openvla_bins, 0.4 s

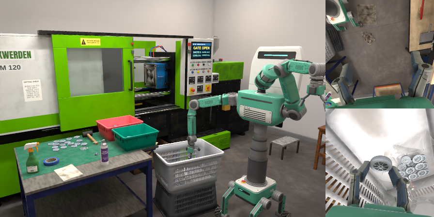R 270 507 2481, -8 96 27, -33 23 -92, 45. L 842 0 1385, 0 97 23, 58 19 -79, 116. Base. Camera 1548, 0 -97 -23

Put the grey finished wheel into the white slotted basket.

143 199 144 130 134 136 78 128 128 128 128 128 128 255 128 128 128
